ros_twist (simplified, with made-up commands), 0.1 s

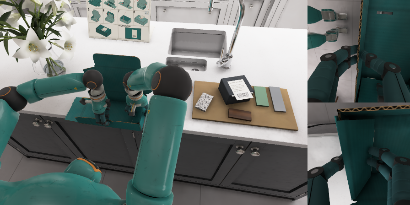R 490 -111 43, 7 1 -100, 1 100 1, 35, tips 0 -28 145, 12 26 146, -12 23 146. L 420 26 62, -14 -1 -99, 99 -1 -14, 0, tips 0 9 145, 12 -5 146, -12 -5 146. Base. Camera -17 -295 824, 59 13 -80, 15 -99 -5

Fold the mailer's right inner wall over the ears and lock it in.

right_twist: {linear: {x: 0.002, y: -0.006, z: 0.003}, angular: {x: -0.02, y: -0.02, z: 0.01}}
right_gripper: {position: 0.017}
right_thumb: {thumb_x: 0.000, thumb_y: 0.018, thumb_z: 0.000}
right_index: {index_x: 0.000, index_y: -0.015, index_z: -0.001}
right_middle: {middle_x: 0.000, middle_y: -0.013, middle_z: -0.002}
left_twist: {linear: {x: 0.000, y: 0.000, z: 0.000}, angular: {x: 0.00, y: 0.00, z: 0.00}}
left_gripper: {position: 0.000}
left_thumb: {thumb_x: 0.000, thumb_y: 0.000, thumb_z: 0.000}
left_index: {index_x: 0.000, index_y: 0.000, index_z: 0.000}
left_middle: {middle_x: 0.000, middle_y: 0.000, middle_z: 0.000}
cmd_vel: {linear: {x: 0.000, y: 0.000}, angular: {z: 0.00}}
